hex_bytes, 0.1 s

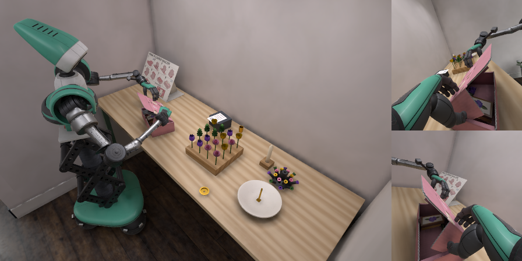R -234 888 1207, -28 85 45, 25 -39 89, 49, tips 15 16 124, 21 80 125, 4 80 125, -13 80 121, -27 81 109. L -328 889 1417, 16 85 -50, -82 40 41, 50, tips 15 -15 124, 21 -79 126, 4 -79 125, -12 -80 122, -28 -82 109. Base. Camera 1026, 0 64 77, 100 1 0

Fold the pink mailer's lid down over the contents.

80D7BD8538D97CE8047CE8047EF80D80080080080080080080080080080080080080784484F71F7C4803801800800800800800800800800800800800800800800800800800800
